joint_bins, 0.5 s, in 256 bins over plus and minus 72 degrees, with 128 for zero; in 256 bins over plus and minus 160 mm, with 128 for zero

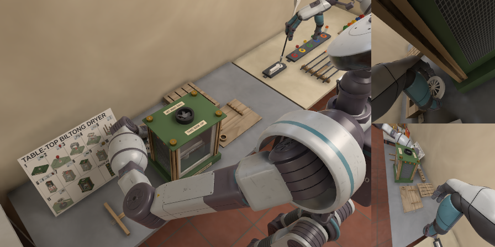R joints 126 102 -109 115 108 -69 -33, 453 -518 436, -1 0 -100, 70 71 0, 88, tips 21 4 153, 34 112 155, 9 112 155. L joints 50 36 -57 69 90 -58 -81, 709 193 3, 16 0 -99, 1 100 0, 69, tips 22 -12 153, 34 -102 155, 9 -102 154. Torso joints 564. Base. Camera -125 678 1241, 50 -43 -75, -66 -75 0

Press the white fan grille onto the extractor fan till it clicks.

128 128 128 128 128 128 128 188 128 128 128 128 128 128 128 128 128 139 137 129 146 129 118 145 116 128 128 128 128 128 128 128 128 128 128 128 128 128
